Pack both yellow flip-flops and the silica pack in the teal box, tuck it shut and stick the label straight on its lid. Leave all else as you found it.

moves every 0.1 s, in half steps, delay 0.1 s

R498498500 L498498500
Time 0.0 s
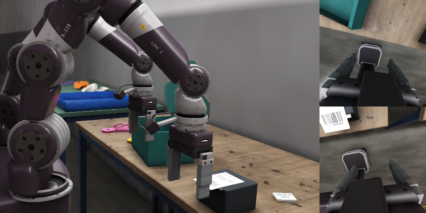C510 R519578424499600500554500416094e464477422 L488574510499600501553501415094e428483505

R498494502 L498494500
R498484502e500484500 L498484502e500484500
R498468500e500468500 L498468502e500468500
R496454499e500456500 L496454499e500456500
R496444499e494454499 L496446499e496454499
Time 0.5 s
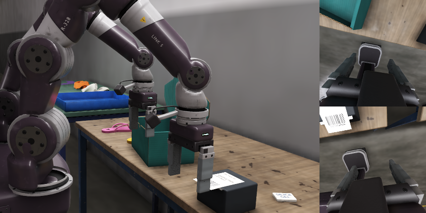C510 R519574424499600500554500416094e464474422 L488569511499600501553501415094e428480505

R498444502e494454501 L498446502e496454499
R498452502e498456500 L498452502e500456500
R498454502e500456500 L498454500e500456500
R498454500e500456500 L498454500e500456500
R498454500e500456500 L498454500e500456500
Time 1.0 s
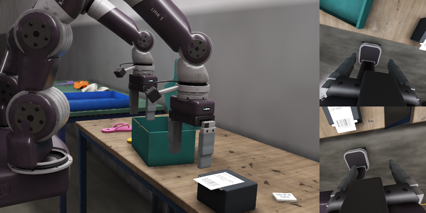C510 R519561424499600500554500416094e463463422 L488557510499600501553501415094e428468505

R498456500e502456500 L496456501e500456500
R498454500e500454500 L496456501e500456500
R496454501e500454500 L498454502e500456500
R496460501e504456501 L498460500e502458500
R498472500e508464500 L498472500e504466501
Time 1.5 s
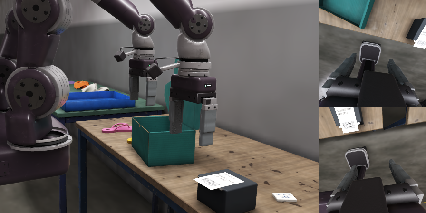C510 R519550424499600500554500416094e463451422 L488545511499600501553501415094e428457505

R498488500 Le504482501
hold
hold
hold
hold
L473512503
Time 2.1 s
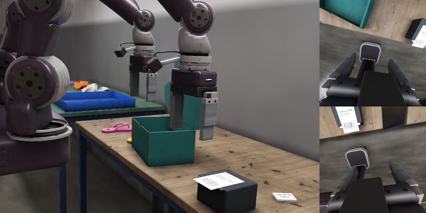C510 R519548424499600500554500416094e465446422 L488543510499600501553501415094e429452505

L448528506
L427542510
L418546510
L427542510
L444530507
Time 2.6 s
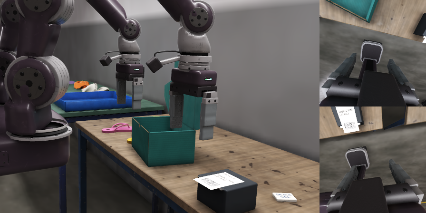C510 R519548424499600500554500416094e464446422 L476551512500600500553501415094e423450505

L469516504
hold
hold
hold
hold
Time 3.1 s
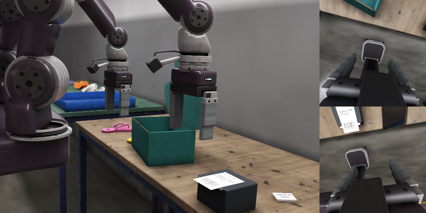C510 R519548424499600500554500416094e464446422 L468556513499600500553501415094e420449506

hold
L496496501
hold
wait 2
B501502499
B505508497
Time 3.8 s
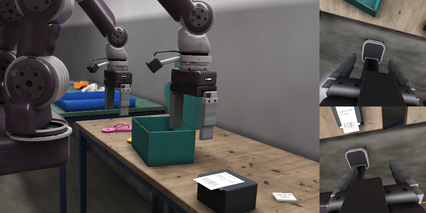C510 R519548424499600500554500416094e464446422 L468555513499600500553501415094e420449506

B511516493
B517525488
B523533485
B528540482
B533546479
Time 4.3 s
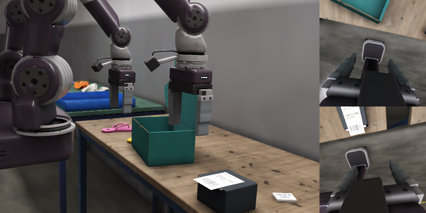C510 R518547433499600500551500414094e464446432 L470555524499600501550501413094e421449517

B536551476
B538554474
B540557473
B541558473
B541558473
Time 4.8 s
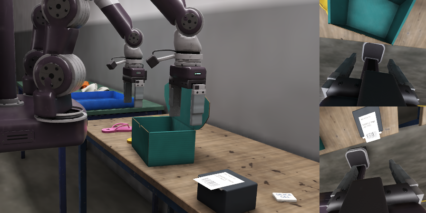C510 R518547457499600500543500410094e464446459 L479555551499600501542501409094e429449547

B540556474
B538554475
B535550477
B531544480
B527537483
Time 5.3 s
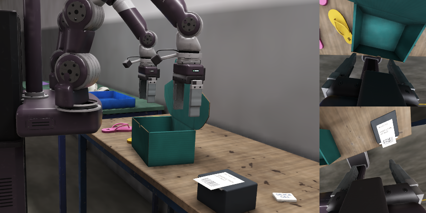C510 R521547481499600500535500406094e467446488 L491555579499600500534501406094e441449579

B521530486
B515523489
B509514493
hold
hold
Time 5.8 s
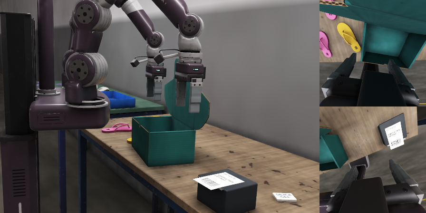C510 R523547491499600500531500405094e469446502 L496555590499600500530501405094e447449594

hold
hold
hold
hold
hold
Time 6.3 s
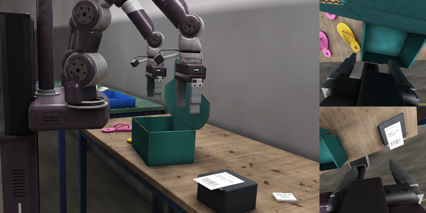C510 R523548490499600500531500405094e470446502 L496555589499600501530501405094e447449594

hold
L496500504500498500482
L487512523498492502500
L479528547496484504500
L468540572496476504500
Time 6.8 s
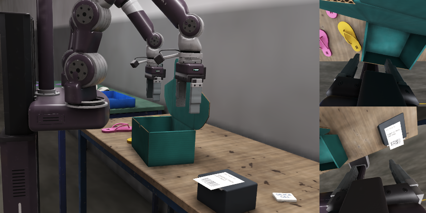C510 R523548490499600500531500405094e470446502 L495557592498600500533500406076e448449595

L463548586496472506500
L459554591496468506500
L459562589496466506500
L465574576496466508500
L471586558496468508500
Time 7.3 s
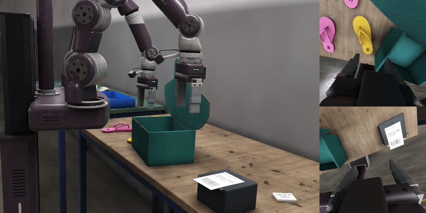C510 R523547490499600500531500405094e470446502 L486571613494600493557498418076e454454606

L480594533498470506500
L487592513498472506500
L492572500498478504500
L494548496498486502500
L496522496500492500500
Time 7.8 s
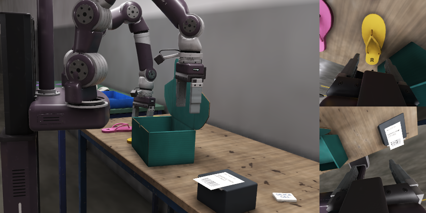C510 R523548490499600500531500405094e470446502 L482593619490599488575500434076e468469618

hold
hold
hold
L500522498
L500544496
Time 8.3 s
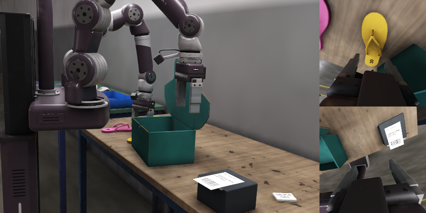C510 R523547490499600500531500405094e470446502 L482595619490599488576500435076e469471618

L498556496
L498552498
L498538498
L500518500500500498470
hold
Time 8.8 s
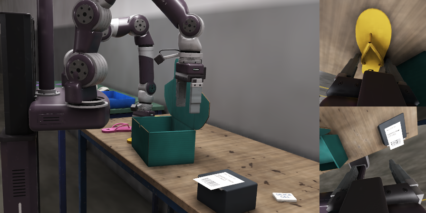C510 R523547490499600500531500405094e469446502 L482607618490599488576500435076e476481620

L500498500
L500496498
L500492500
L498472500
L496452500500502500500
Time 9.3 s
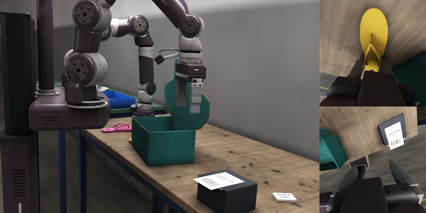C510 R523548490499600500531500405094e470446502 L482606618490599488576500435048e476482620

L494436498502508500500
L492432498502516500500
L490436499502524500500
L488444497502532502500
L486450495502538502500
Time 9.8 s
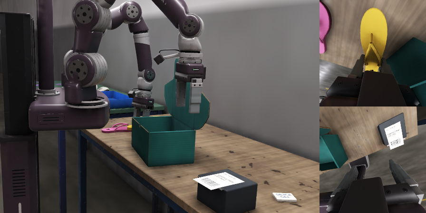C510 R523548490499600500531500405094e470446502 L481590618489599491567500426047e468469616

L486454493502540500500
L486454493504540500500
L485456491504540500500
L487456487504540500500
L491458483502540500500
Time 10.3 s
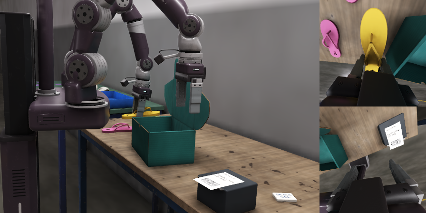C510 R523548490499600500531500405094e470446502 L478579616487599498537503407047e459459610

L495460478502540500500
L496464472502540500500
L502470468504540500500
L508476465504540500500
L512480463502540500500
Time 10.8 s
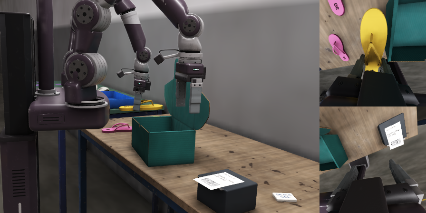C510 R523547490499600500531500405094e470446502 L478570609488599506501506400047e451453602

L518486463502540500500
L522490463502540500500
L524494462502540500500
L526496464502540498500
L528500466502540498500
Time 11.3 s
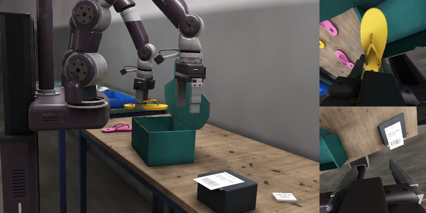C510 R523547490499600500531500405094e470446502 L483567599491599512465509407047e450452596

L530500466502540500500
L530502466502540500500
L532502466502540498500
L532502468502540498500
L532502470502540498500
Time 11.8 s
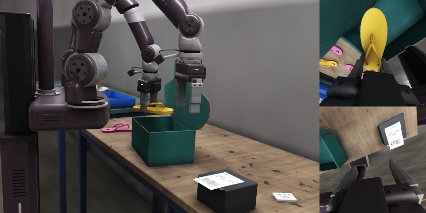C510 R523548490499600500531500405094e470446502 L492568591497599517434511425047e454454590

L534502470502540498500
L534502470502540498500
L534502472504540498500
L534502472504540498500
L534502472502538498500
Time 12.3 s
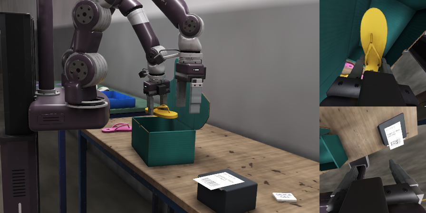C510 R523548490499600500531500405094e470446502 L501569583504598520412513454047e458457585

L529502476502532500500
L523502483502526500500
L511500489500516498500
L504498496500508498500
hold
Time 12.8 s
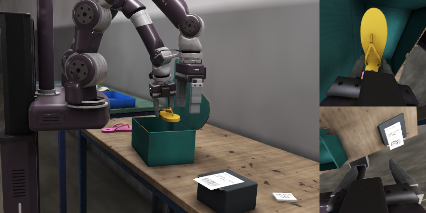C510 R523548490499600500531500405094e470446502 L508569578509598520404514476047e461459581

hold
hold
L502528502498502500500
L508560502498506500500
L512586501500506500500
L514598503500506498500
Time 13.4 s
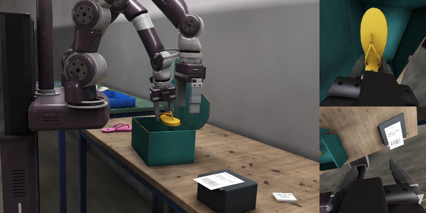C510 R523547490499600500531500405094e470446502 L509575578509598519403513478047e465463580

L514602503500504498500
L512596503
L508578504
L504558504
L502536504
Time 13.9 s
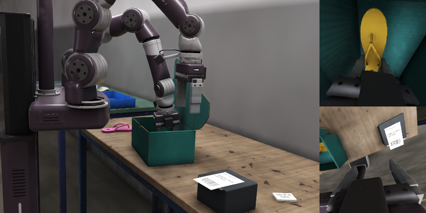C510 R523548490499600500531500405094e469446502 L512600578510598519403513481047e478481577

L500518502
L500506502
L498500500500500500513
hold
L496496500
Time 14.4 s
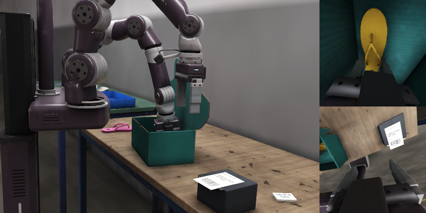C510 R523548490499600500531500405094e469446502 L513605578510598519403514481058e480485576

L498494500
L498494502
hold
hold
L496498500
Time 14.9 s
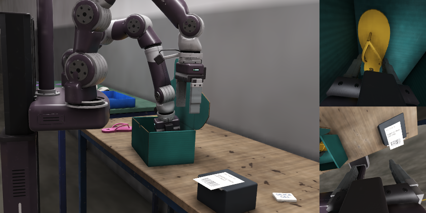C510 R523548490499600500531500405094e469446502 L513604578510598519403514481060e480485576

hold
hold
L496474500
L492448498
L488420499
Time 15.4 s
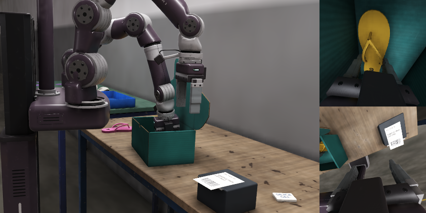C510 R523548490499600500531500405094e469446502 L513601578510598519403514481060e479483576

L484406499
L482396499500498500500
L480398505500494500516
L477416519498486500500
L472436534498478500500
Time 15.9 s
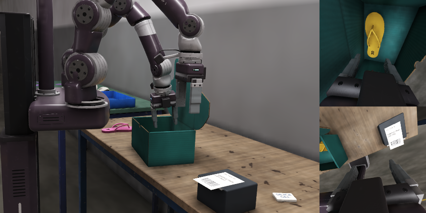C510 R523548490499600500531500405094e470446502 L509577579511598519404515478076e467465580

L469460550498470498500
L468474562498464498500
L468484568496460498500
L468488570496458498500
L468492572498458498500
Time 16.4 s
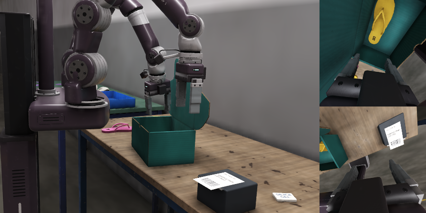C510 R523548490499600500531500405094e470446502 L501569592507598518414515451076e458457589

L470494572498460498500
L474496572498460496500
L476500574498458496500
L478504573498458498500
L478506573498460498500
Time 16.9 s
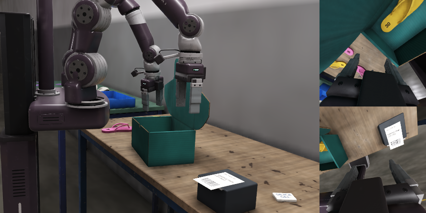C510 R523548490499600500531500405094e470446502 L495569611503599517438515423076e454454598

L481508575498460498500
L484510575498458496500
L486512573498458496500
L488514573498460496500
L490516575500460498500
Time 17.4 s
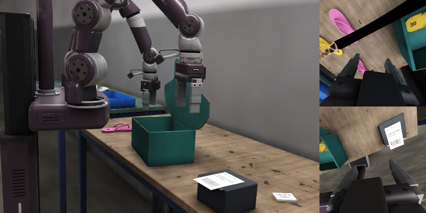C510 R523547490499600500531500405094e470446502 L490572629500599514470513405076e455456609

L492520575500458498500
L494520572498458496500
R502502500500500500474 L494522572498460496500
R522514497500504498500 L496522572498460496500
R546530493500506494500 L498522572498460496500
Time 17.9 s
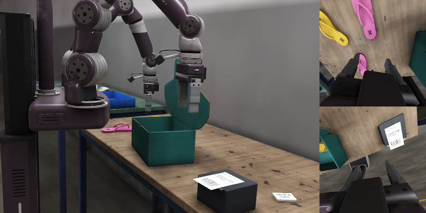C510 R523548490499600500531500405068e470447502 L489577647497599510506510401076e458461621

R569548488502508492500 L500524572498460496500
R585560485501510490500 L500524570498460498500
R593566484501512490500 L502524570498458498500
R597566484501514488500 L502524570498458496500
R597564484501514486500 L502526570500460496500
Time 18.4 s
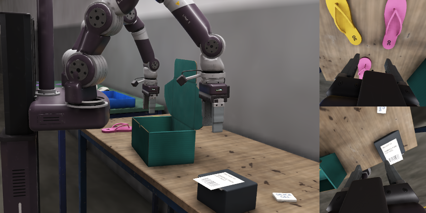C510 R544562487506600501522500402068e488456498 L489583665497600506542507409076e460469634

R597564482501512486500 L502524570498460496500
R597566484501512488500 L504524570498460496500
R597566484501512488500 L504524570498460496500
R597566484499512486500 L504524570498460496500
R597564482499514486500 L504522570498460496500
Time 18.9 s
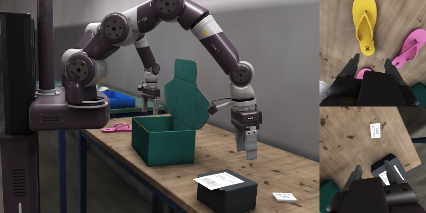C510 R569580484515599501511500401068e507474494 L491590683498600502571503430076e461479646

R593560484501512488500 L506518564498464496500
R583556485501510488500 L505516554500468496500
R565544486501508490500 L502512540500476498500
R544528491500506492500 L501506524500486498500
R524512495500504494500 L499500510500494498500
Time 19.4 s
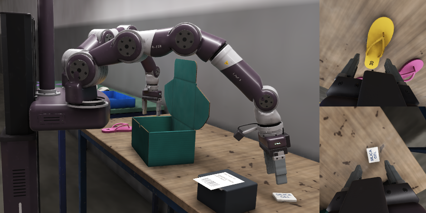C510 R590594480522597501502500400068e519497491 L492595697499600500588500452076e461491655

L498498504
hold
hold
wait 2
R498496498
L498498498
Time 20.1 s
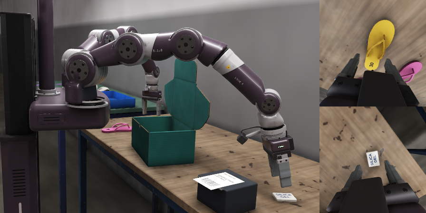C510 R592596480524597500500500400068e521500491 L492595698500600500589500454076e461492656

hold
hold
hold
R506524500 L500520496
R512548501 L502542492
R512560501 L501556490
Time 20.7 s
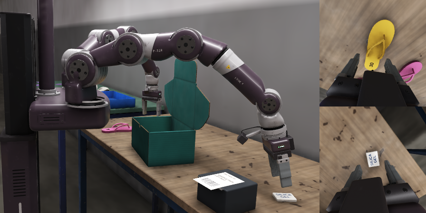C510 R592597480524597500500500400068e521502491 L492596698500600500589500454076e461492656

R510548499 L500554492
R502528500 L498536496
R498508500500498498463 L498516500502500500470
R498502498 L498506500
R498502498500500500500
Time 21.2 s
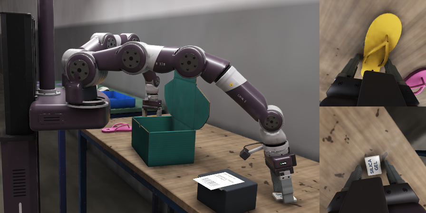C510 R594607480524597500501500400056e523512491 L493607697500600500589500454074e463500658

R498500500 L498500498
hold
R498496500 L498496498
R498490500 L498492498
R496472500 L498472498
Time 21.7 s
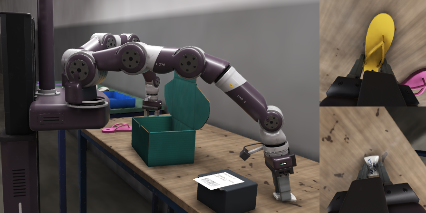C510 R594607480524597500501500400031e523513491 L493607697500600500589500454049e463500658

R492454502500498500500 L498452496498502500500
R483444509500490500500 L495438486498508500500
R473444516498482502500 L490436473498514500500
R459454524496472502500 L485446455498524500500
R446466531496466504500 L480458439498532500500
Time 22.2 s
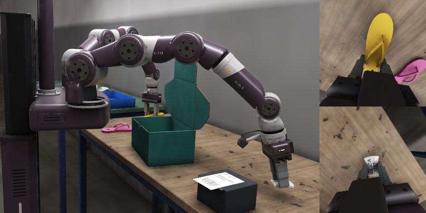C510 R592597482524597501507499400031e521501492 L492596694500600500586500449047e461490655

R438472534494462504500 L476468429498538500500
R436474532494460504500 L474470427496540500500
R434478530496458504500 L473470425496542500500
R432478528496458506500 L475470425496542502500
R432478528494460506500e482474507 L475468425496540502500e492452462
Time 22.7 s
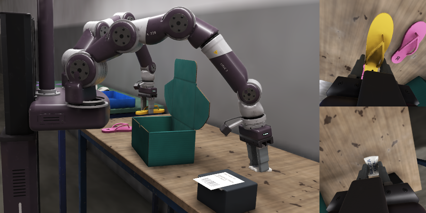C510 R577590490521598504540495408031e514485495 L486587677500600498565498424047e458476645

R432478528494460506500 L475468423496540502500
R432480528494460504500 L475468425496542500500
R431480526496458504500 L475470425496542500500
R431480526496458504500 L477470423496540500500
R432478528494460504500 L481470421496540502500
